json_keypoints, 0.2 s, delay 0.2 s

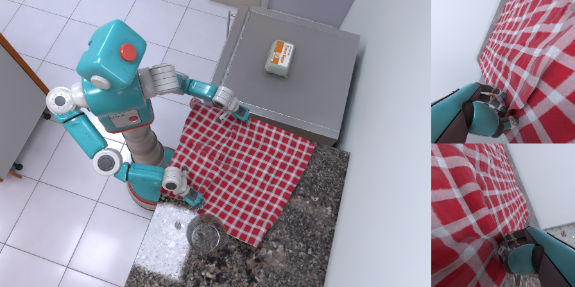R 372 155 921, 13 -9 -99, 63 78 2, 0, tips 13 41 70, 12 56 85, 2 36 79, -8 51 80, -19 51 72. L 117 406 920, -9 8 -99, -64 -77 0, 18, tips 8 -17 82, 14 -56 83, 2 -34 83, -9 -32 80, -18 -30 72. Camera 614 129 2122, -34 12 -93, 27 96 3
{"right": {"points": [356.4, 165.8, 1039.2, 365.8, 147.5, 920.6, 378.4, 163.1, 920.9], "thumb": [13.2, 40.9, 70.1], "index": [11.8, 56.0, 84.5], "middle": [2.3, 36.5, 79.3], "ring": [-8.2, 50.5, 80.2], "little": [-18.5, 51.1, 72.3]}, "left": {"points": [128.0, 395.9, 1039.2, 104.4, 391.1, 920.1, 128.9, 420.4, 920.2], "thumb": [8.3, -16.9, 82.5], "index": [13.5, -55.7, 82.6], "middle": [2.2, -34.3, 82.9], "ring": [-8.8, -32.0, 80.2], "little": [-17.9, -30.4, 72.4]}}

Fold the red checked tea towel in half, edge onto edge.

{"right": {"points": [357.5, 166.1, 1037.1, 366.3, 147.0, 918.5, 378.9, 162.5, 918.6], "thumb": [13.5, 48.7, 69.1], "index": [13.6, 31.4, 77.1], "middle": [3.4, 20.7, 76.8], "ring": [-8.2, 36.9, 80.2], "little": [-18.1, 37.9, 72.3]}, "left": {"points": [128.4, 396.8, 1037.9, 108.3, 395.9, 918.8, 126.0, 417.2, 918.9], "thumb": [10.0, -24.8, 81.9], "index": [13.8, -56.1, 82.2], "middle": [2.9, -30.6, 82.2], "ring": [-8.7, -28.9, 80.1], "little": [-17.9, -30.4, 72.2]}}
